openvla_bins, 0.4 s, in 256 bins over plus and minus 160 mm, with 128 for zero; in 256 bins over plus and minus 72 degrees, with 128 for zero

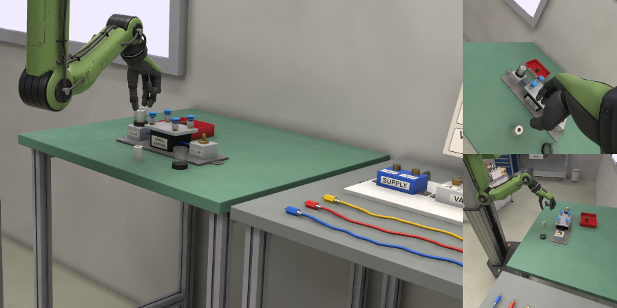R -227 -129 1950, -4 96 26, 43 -22 88, 39, tips 15 20 125, 24 74 125, 7 74 126, -10 40 66. Base. Camera 1354, 4 -97 -25

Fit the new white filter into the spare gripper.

124 176 125 128 131 129 103 128 128 128 128 128 128 128 128 128 128 128 128 128 128 128
